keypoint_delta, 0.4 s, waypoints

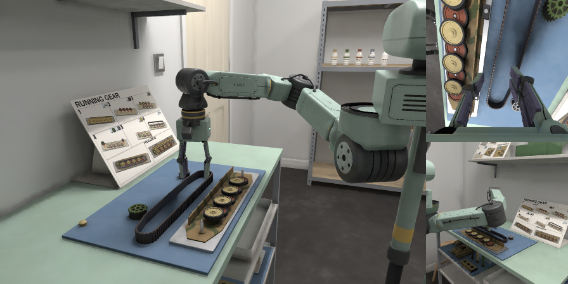R -54 332 813, 0 100 -1, -98 1 18, 51. Base. Camera 417, 0 29 96, 100 1 0

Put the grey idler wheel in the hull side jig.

R459514621500500513498500492 B500500500
